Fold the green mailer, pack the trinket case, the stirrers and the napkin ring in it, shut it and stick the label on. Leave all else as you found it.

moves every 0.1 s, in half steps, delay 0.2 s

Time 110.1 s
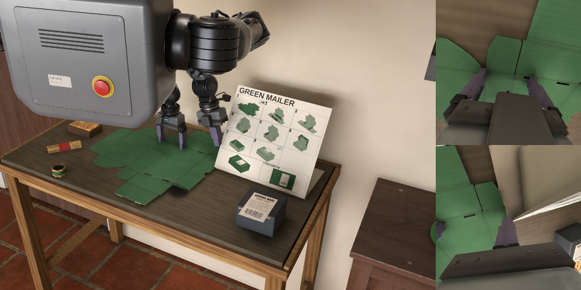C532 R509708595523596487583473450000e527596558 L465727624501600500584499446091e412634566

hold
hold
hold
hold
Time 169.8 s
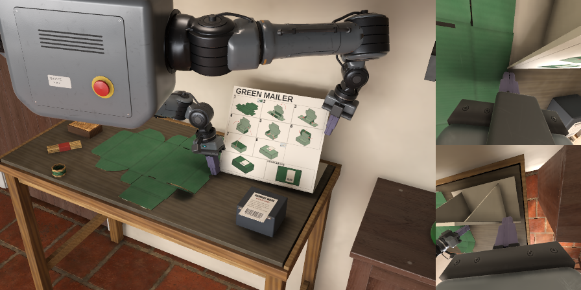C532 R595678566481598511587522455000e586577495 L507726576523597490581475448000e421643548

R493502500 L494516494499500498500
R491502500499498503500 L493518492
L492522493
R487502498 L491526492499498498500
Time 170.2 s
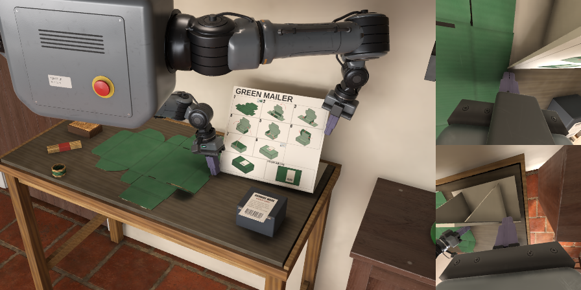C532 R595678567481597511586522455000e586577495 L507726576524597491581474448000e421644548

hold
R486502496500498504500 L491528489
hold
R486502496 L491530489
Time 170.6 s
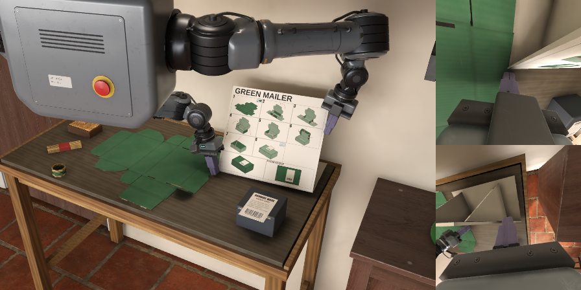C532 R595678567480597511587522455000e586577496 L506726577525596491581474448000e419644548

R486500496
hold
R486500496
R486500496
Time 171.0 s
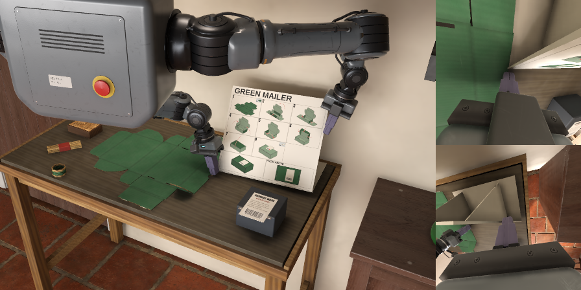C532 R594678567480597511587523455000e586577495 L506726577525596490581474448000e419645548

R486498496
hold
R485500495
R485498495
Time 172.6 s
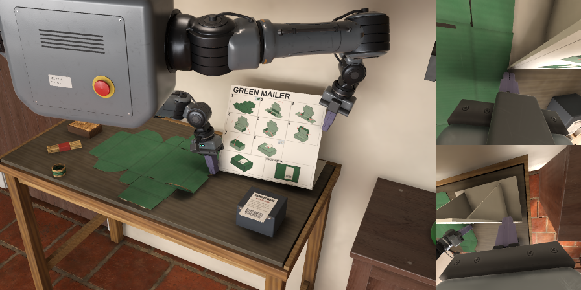C532 R593676568480597512586523455000e586577495 L506725577525596490582474448000e419645548

hold
hold
hold
hold
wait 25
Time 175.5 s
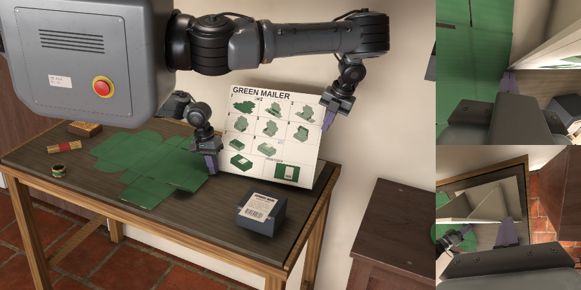C532 R593676568480597511586523455000e586577495 L506725577525596490582474448000e419644548

hold
hold
hold
hold
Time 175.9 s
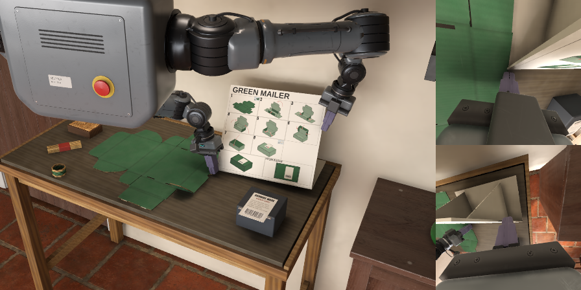C532 R593676568480597511586523455000e586577495 L506725577525596490582474448000e419645548

L497534486
hold
hold
hold
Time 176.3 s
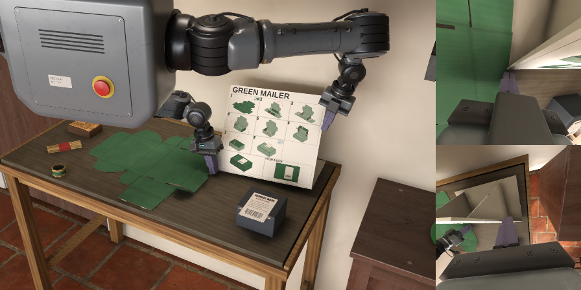C532 R593676568480597511586523455000e586577495 L506725577524596490581474448000e419644548

hold
hold
hold
hold
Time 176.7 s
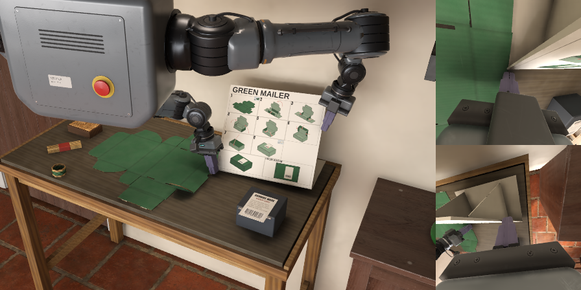C532 R593676568480597511586523455000e586577495 L506725577524596490582474448000e419645548

hold
hold
hold
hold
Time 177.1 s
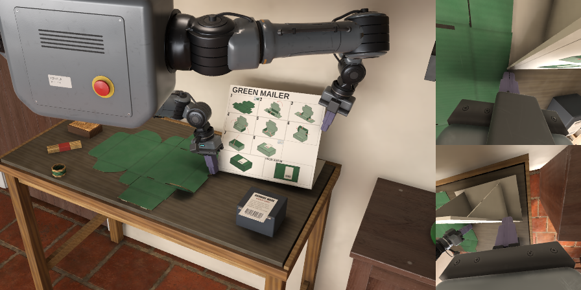C532 R593676568480597511586523455000e586577495 L506725577524596490582474448000e419644548

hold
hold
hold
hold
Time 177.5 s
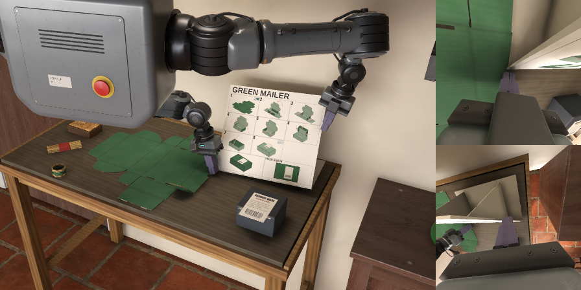C532 R592676568480597511586523455000e586577495 L506725577524597490582474448000e419644548

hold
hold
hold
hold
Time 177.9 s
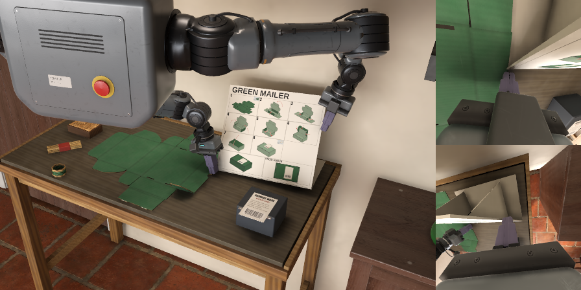C532 R592676568480597511586523455000e586577495 L506725577524597490582474448000e419644548

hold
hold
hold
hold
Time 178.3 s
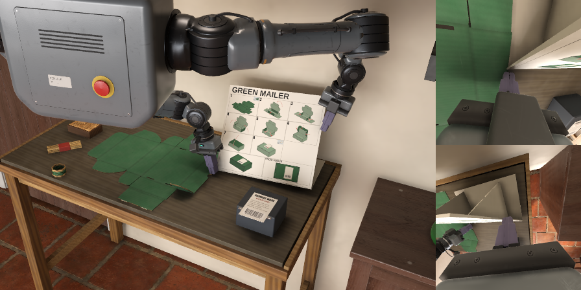C532 R592676568480597511586523455000e586577495 L506725577524597490582474448000e419644548

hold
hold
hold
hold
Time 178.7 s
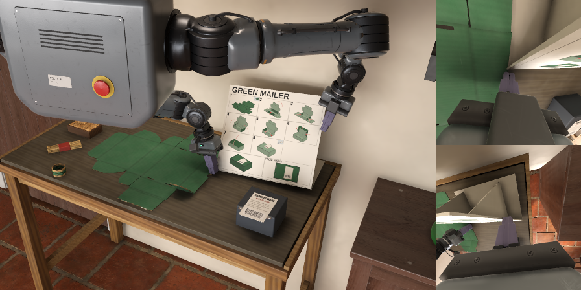C532 R592676568480597511586523455000e586577495 L505725577524597490582474448000e419645548

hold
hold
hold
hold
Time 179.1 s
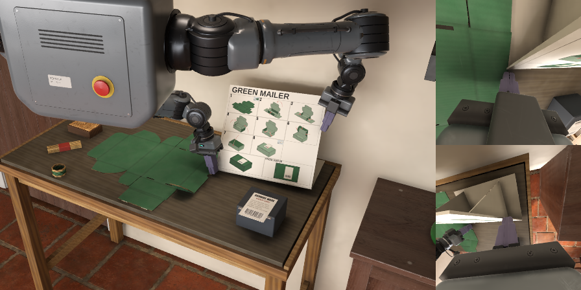C532 R592676568480597511586523455000e586577495 L505725577524597490582474448000e419644548

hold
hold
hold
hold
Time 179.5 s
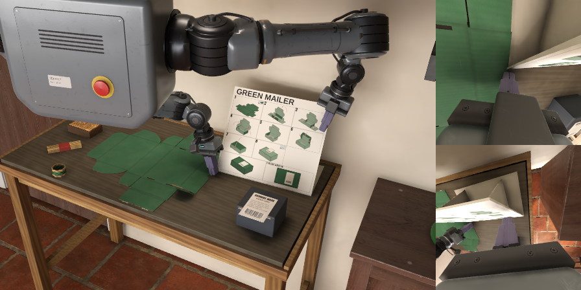C532 R591676568479597511586524456000e586577495 L506726577525596491582474448000e420644548

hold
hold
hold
R509500492
R519500485
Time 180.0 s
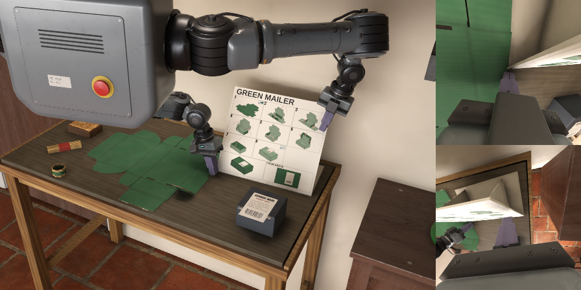C532 R591676568478597511586524456000e586577495 L506726577525596491581474448000e419645548

R533504477503498501500
R541510474507494500500
R539522487521484500500
R529536502535474501500
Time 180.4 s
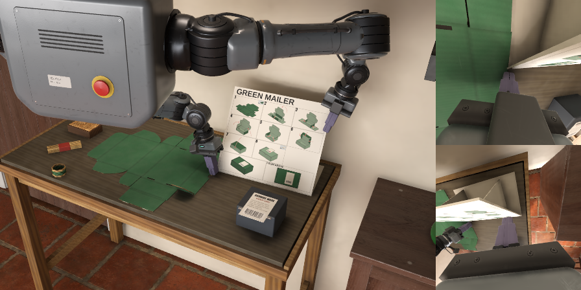C532 R595676566478597512587525457000e587577494 L506726577525596491581474448000e419645548

R521550516547466498500
R516554523553462495500
R508546523552466494500
R499536519544474493500
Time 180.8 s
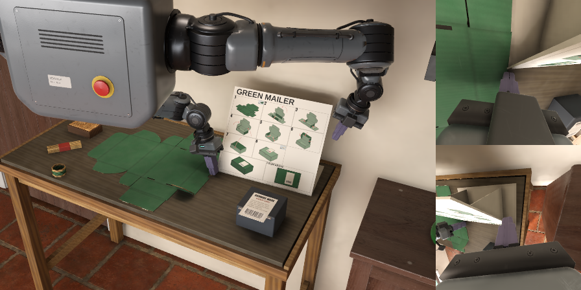C532 R602684567474592530592533481000e587581487 L506726577525596491581474448000e419645548

R486522512527484494500
R474506508512494498500
R471498505504498500500
R474498499
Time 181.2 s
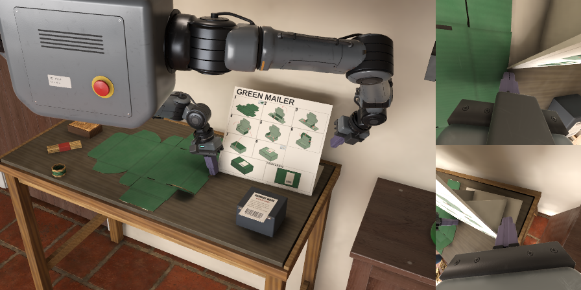C532 R601691571470581551595530509000e587587484 L506726577525596491581474448000e419645548

R480496498
R486496496
R486496496500500500500
R488498495499500498500
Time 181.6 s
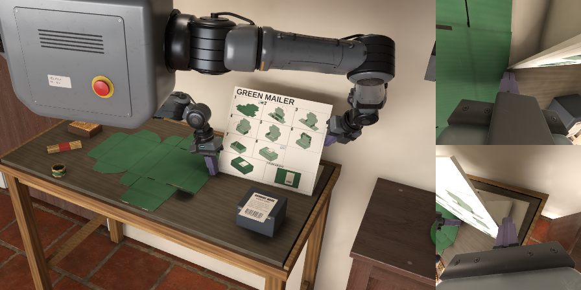C532 R596691572470580552595529511000e587586482 L506726577525596491581474448000e419645548

R486498496
R486496499499498498500
R487496501
R488496500497498499500
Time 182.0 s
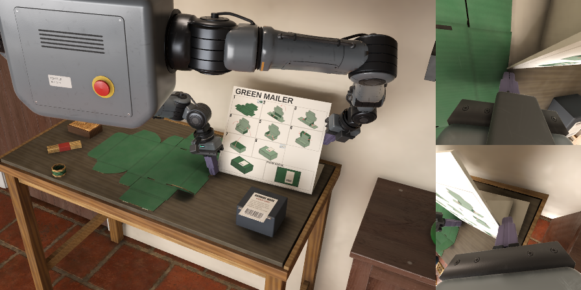C532 R595689572471580552595528510000e588585481 L506726577525596491581474448000e419645548

R487496501497498499500
R487494501
R487494501500500500500
R486494499
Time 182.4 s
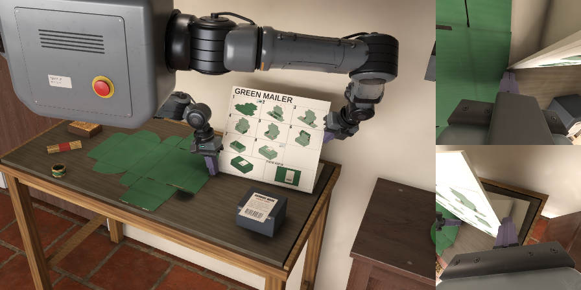C532 R594688572473581551596526510000e588585480 L506726577525596491581474448000e419645548

R486494499498498501500
R486494499497498499500
R486494499
R486494496
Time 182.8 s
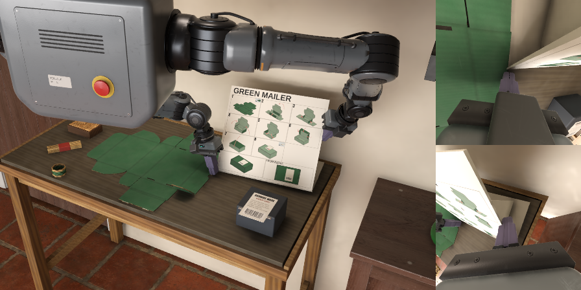C532 R594686573474582551596525510000e588584479 L506726577525596490581474448000e419645548

R486494496498498501500
R486494499497498499500
R484494500
R485494497498498501500
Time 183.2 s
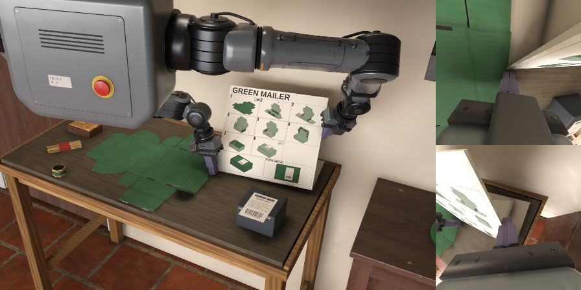C532 R593685573476583551597523509000e588583478 L506725577524596490581474448000e419644548

R485494497498498501500
R485494497499498498500
R485494497
R484496496498498501500
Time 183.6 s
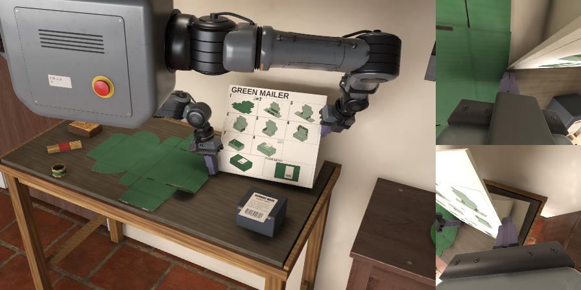C532 R592683574477584550597522509000e588583478 L506725577524596490581474448000e419644548

R485498497
R486498496
hold
hold
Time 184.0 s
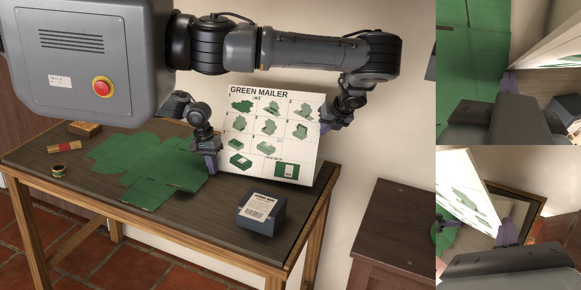C532 R591682574478584549598520508000e588583477 L506725577524596490581474448000e419644548

hold
hold
R488502495
R488502495498498501500
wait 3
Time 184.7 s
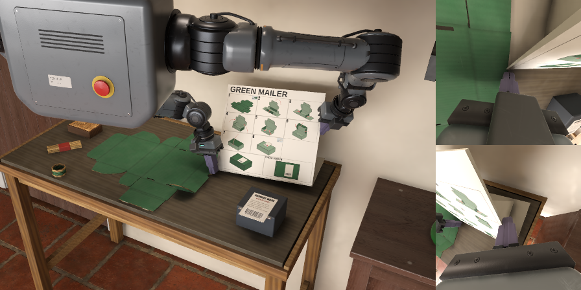C532 R591681574478584549598520508000e588583477 L506725577524596490581474448000e420644548

hold
hold
hold
hold
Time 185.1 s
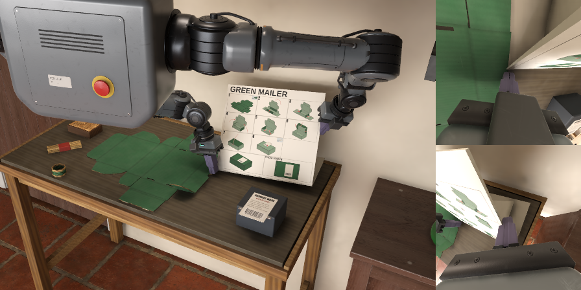C532 R591681574478584549598520508000e588582477 L506725577524596490581474448000e420644548

hold
hold
hold
hold
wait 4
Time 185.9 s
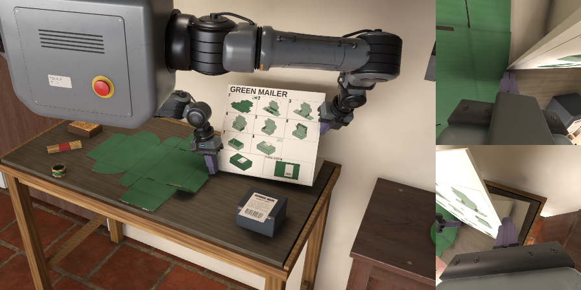C532 R591681574479584549598520509000e588582477 L506725577524596490581474448000e420644548

hold
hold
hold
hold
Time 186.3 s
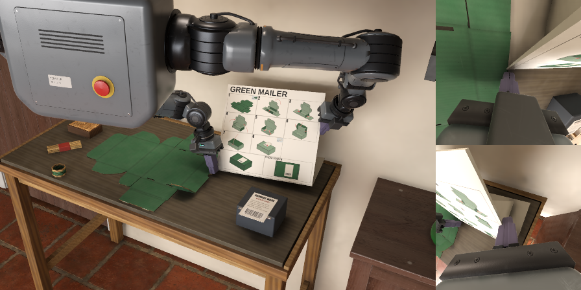C532 R591681574479584549598520508000e588582477 L506725577524596490581474448000e419644548

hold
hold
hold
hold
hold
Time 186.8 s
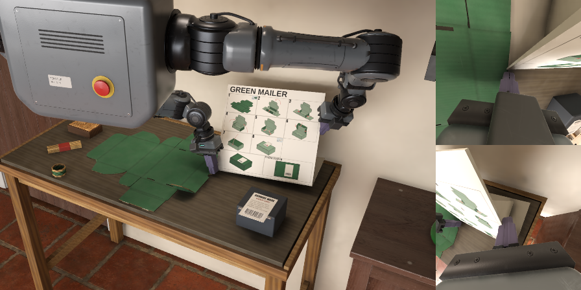C532 R591681574479584549598520509000e588583477 L506725577524596490581474448000e419644548

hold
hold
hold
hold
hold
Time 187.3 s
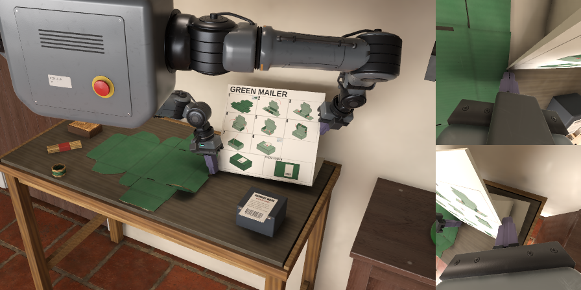C532 R591681574478584549598520508000e588582477 L506725577524596490581474448000e419644548

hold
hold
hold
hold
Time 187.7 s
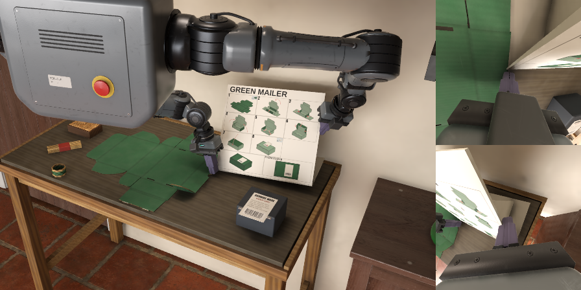C532 R591681574478584549598520509000e588582477 L506725577524596490581474448000e419644548

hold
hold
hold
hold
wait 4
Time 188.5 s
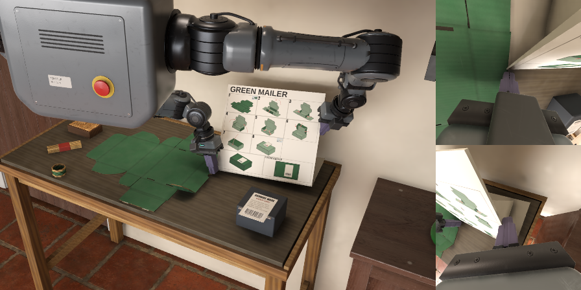C532 R591681574478585549598520508000e588583477 L506725577524596490582474448000e419644548

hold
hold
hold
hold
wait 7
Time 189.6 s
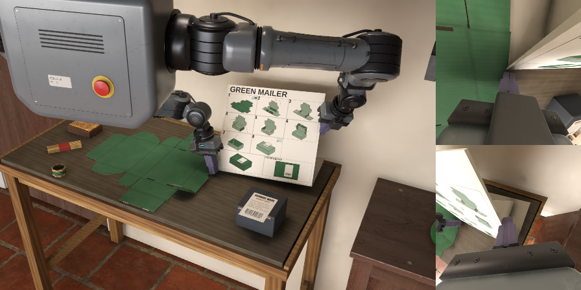C532 R591681574478585549598520508000e588582477 L506725577524596490582474448000e419644548

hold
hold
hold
R500502496500500500500 L500502496500500500500
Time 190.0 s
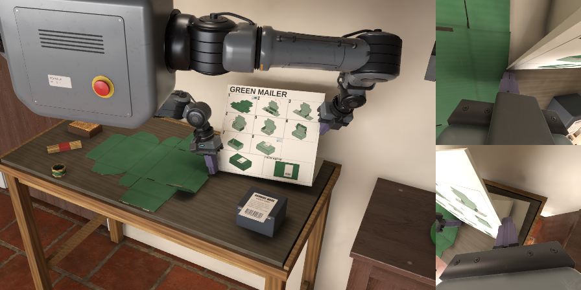C532 R591681574478585549598520509000e588582477 L506725577524597490581474448000e419644548

hold
L501502497
hold
hold
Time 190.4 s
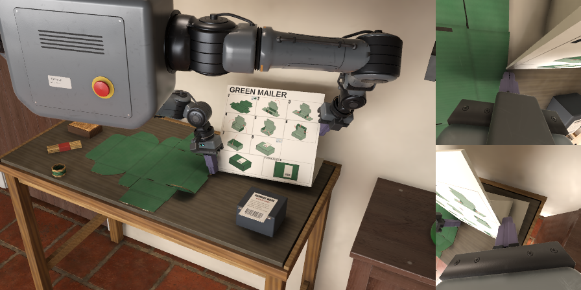C532 R591682573479585549598520508000e588583477 L506725576524597490582475448000e420644548

hold
R498500501 L499504498
L499506498
R496500500
L497508499
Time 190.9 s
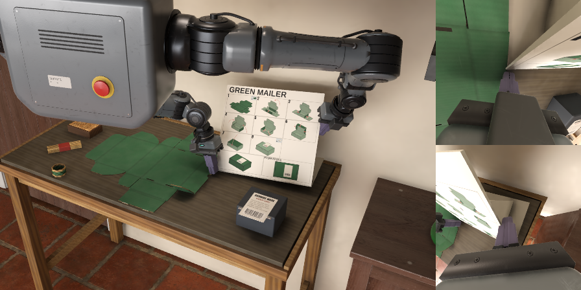C532 R591681573478585549598520509000e588583477 L506725576524597490581474448000e419645548

R496500500 L496510498
L496510498
R494500501 L496512498
R494500501
R494498501 L495514496
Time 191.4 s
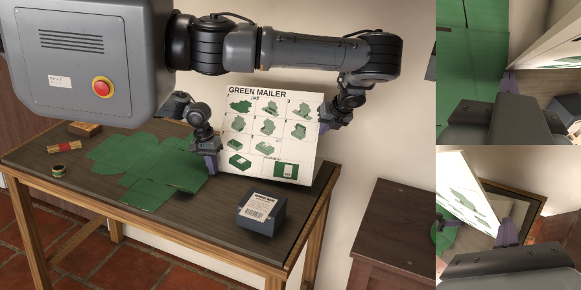C532 R591681573479585549598520509000e588582477 L506725576524596490581474448000e419645548

L495516496
R494500501 L494516497
R492500502 L494518497
hold
